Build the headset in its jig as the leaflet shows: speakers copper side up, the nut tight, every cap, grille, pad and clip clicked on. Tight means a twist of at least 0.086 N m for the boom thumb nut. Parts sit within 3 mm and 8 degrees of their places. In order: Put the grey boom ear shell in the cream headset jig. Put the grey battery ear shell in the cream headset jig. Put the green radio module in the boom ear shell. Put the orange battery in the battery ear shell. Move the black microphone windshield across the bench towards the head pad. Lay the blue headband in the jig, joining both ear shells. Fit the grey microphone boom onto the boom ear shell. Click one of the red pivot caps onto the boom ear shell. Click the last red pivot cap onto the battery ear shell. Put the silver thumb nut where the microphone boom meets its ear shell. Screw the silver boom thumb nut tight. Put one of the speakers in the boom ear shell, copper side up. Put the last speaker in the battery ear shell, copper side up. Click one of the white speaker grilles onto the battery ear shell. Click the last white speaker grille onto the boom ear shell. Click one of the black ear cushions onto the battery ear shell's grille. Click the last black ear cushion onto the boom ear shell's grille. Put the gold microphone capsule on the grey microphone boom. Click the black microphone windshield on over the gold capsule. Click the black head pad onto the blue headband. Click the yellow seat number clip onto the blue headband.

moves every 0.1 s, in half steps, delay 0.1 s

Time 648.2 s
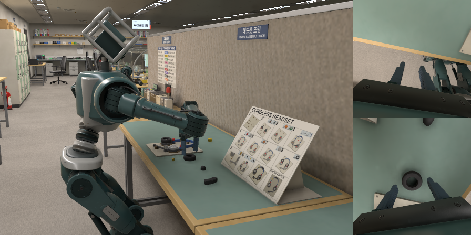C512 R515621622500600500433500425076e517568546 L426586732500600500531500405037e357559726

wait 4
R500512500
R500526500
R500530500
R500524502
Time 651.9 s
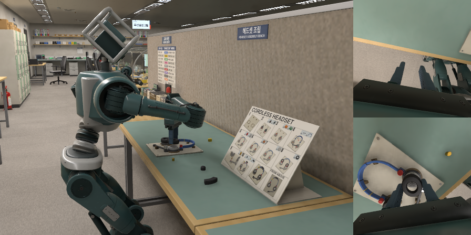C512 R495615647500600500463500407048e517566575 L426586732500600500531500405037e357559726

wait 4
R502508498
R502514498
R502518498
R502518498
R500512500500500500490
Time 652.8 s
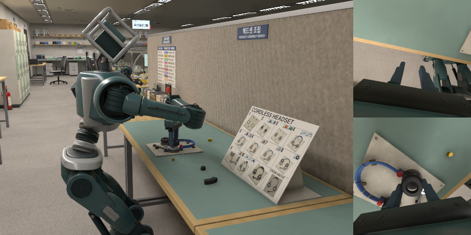C512 R495617647500600500463500407050e517567574 L426586732500600500531500405037e357559726

R500506500
hold
hold
hold
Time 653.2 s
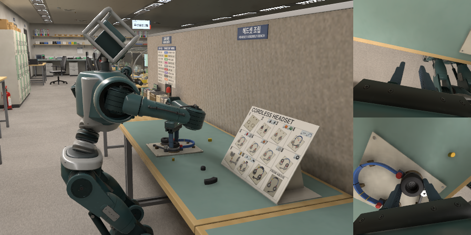C512 R496619647500600500463500407056e517568574 L426586732500600500531500405037e357559726

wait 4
R500506500
R500512500
R500518500
R500522500
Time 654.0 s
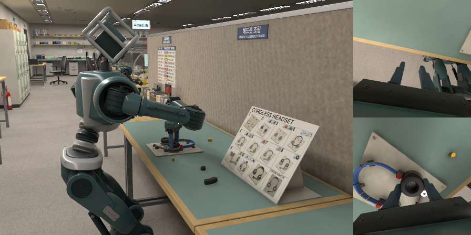C512 R496619647500600501463501407057e517568574 L426586732500600500531500405037e357559726

R500520498
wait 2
R502506498
hold
R502510498
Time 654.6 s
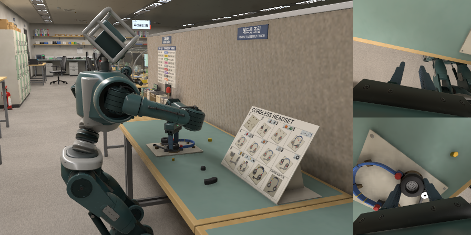C512 R495621647500600500463500407057e517569574 L426586732500600500531500405037e357559726

R502514498
R502518498
R503522496
R503526496
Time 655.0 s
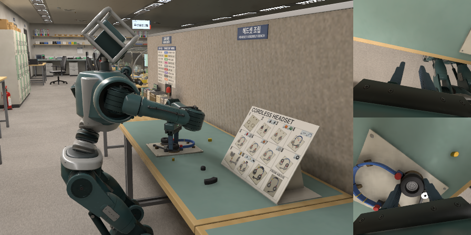C512 R495622647501600501463501407057e517569574 L426586732500600500531500405037e357559726

R503528496
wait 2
R503520496
R503514496
R503506496
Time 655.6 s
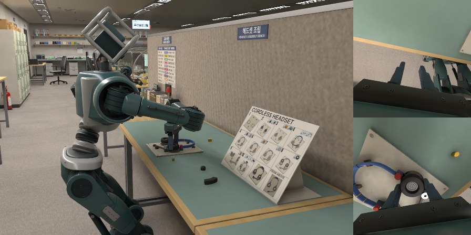C512 R495622647500600501463501407057e517570574 L426586732500600500531500405037e357559726

R503498496
hold
R502498498
R502498498
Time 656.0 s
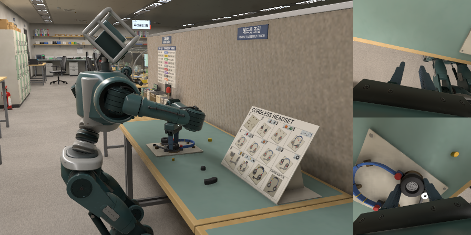C512 R495622647499600501463501407057e517570574 L426586732500600500531500405037e357559726

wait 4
R502502498
R502504498498500500512
hold
hold
hold
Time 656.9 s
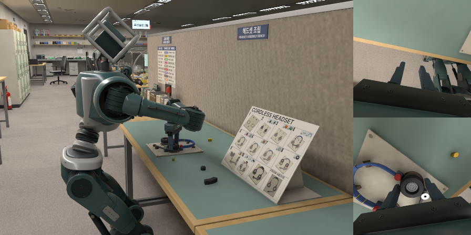C512 R495622647500600500463500407069e517570574 L426586732500600500531500405037e357559726

R500500500
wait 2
R500476500
R500452498500502500460
R499450482500504500500
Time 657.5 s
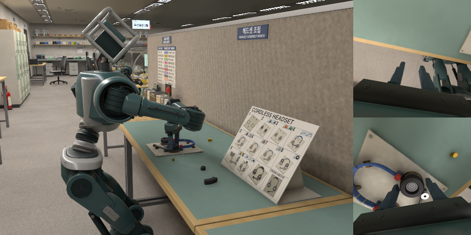C512 R496620647500600500463500407069e517569574 L426586732500600500531500405037e357559726

R500460457500510500500e509488461
R500474425500522500500e507502432
R499490398500532500500
R497508385500536500500
